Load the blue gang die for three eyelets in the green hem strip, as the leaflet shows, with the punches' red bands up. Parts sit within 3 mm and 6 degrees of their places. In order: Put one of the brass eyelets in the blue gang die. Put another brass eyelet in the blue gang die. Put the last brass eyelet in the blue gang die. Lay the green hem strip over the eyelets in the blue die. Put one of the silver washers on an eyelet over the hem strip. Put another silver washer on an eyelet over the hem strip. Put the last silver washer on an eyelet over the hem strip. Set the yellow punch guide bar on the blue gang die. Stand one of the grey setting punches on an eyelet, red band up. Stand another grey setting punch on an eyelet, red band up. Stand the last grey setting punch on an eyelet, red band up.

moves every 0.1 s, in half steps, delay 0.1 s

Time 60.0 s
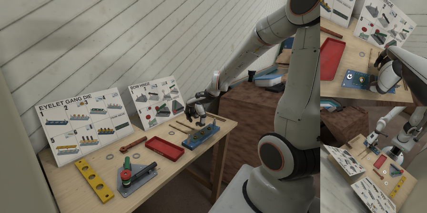C523 R546613447500600490455509589020t524538654i524596656m509562605r486557593l470555584e583484346

R457496491494520500500
R455498490492522499500l501500500
R453500488492522497500
R449500486492524497500
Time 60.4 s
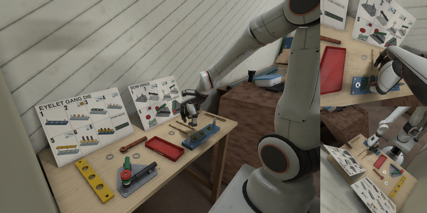C523 R536613445499599485470514594021t524537654i524596656m509562605r486557594l469556585e582484346

R441500483490528497500
R433502481490534497500
R431502480490536497500
R434502477488534497500
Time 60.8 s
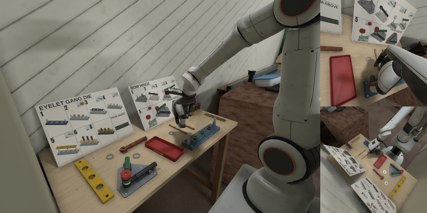C523 R524613441498598479491521597021t524537654i524596656m509562605r486557594l470556585e577485349

R432500475490534497500
R432500471494534498500
R429502464500534496500
R425502458506534494500
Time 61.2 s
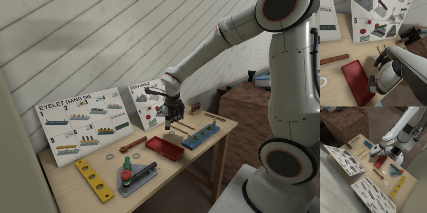C523 R508613436494597475518526595021t524537654i524596656m509562605r486557594l470556585e570487354

R423502454509534493500
R424502452509534493500
R426506450507532493500
R428512450506532494500
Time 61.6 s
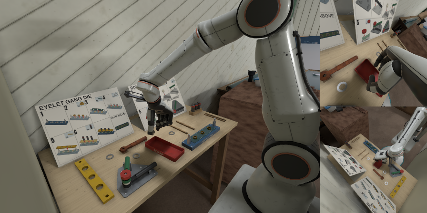C523 R492614427494598483544518588021t524537654i524596656m509562605r486557594l470556585e558490355

R434520453508534495500
R443528459509534493500
R453536466507534493500
R460546471506534494500
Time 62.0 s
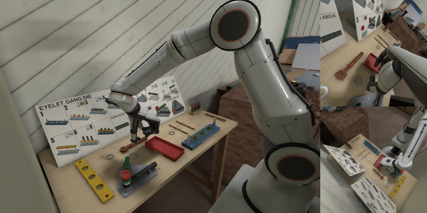C523 R477617417496600493566508575021t524537654i524596656m509562605r486557594l470556585e543497356

R474554480506532494500
R483556487506530494500
R491548493504524496500
R498534496502516498500
